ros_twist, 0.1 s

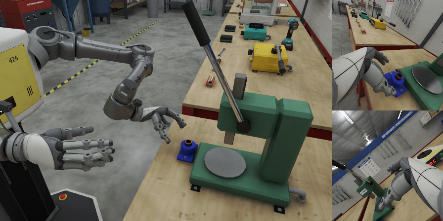R 551 -155 1185, 61 77 -16, 79 -59 18, 104, tips 9 -10 133, 25 112 135, 7 113 135, -11 113 131. L 648 164 982, 76 -17 -63, -22 -97 0, 87, tips 10 0 134, 26 -102 136, 7 -103 135, -11 -43 71. Camera 830 -504 1530, -26 79 -55, 95 31 0

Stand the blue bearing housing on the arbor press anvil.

right_twist: {linear: {x: 0.000, y: 0.001, z: 0.000}, angular: {x: 0.00, y: 0.00, z: 0.00}}
right_gripper: {position: 0.104}
right_thumb: {thumb_x: 0.000, thumb_y: 0.000, thumb_z: 0.000}
right_index: {index_x: 0.000, index_y: 0.000, index_z: 0.000}
right_middle: {middle_x: 0.000, middle_y: 0.000, middle_z: 0.000}
right_ring: {ring_x: 0.000, ring_y: 0.000, ring_z: 0.000}
left_twist: {linear: {x: 0.033, y: -0.003, z: -0.030}, angular: {x: 0.00, y: 0.00, z: 0.00}}
left_gripper: {position: 0.086}
left_thumb: {thumb_x: -0.001, thumb_y: -0.013, thumb_z: -0.007}
left_index: {index_x: 0.000, index_y: 0.000, index_z: 0.000}
left_middle: {middle_x: 0.000, middle_y: 0.011, middle_z: 0.000}
left_ring: {ring_x: 0.000, ring_y: 0.000, ring_z: 0.000}
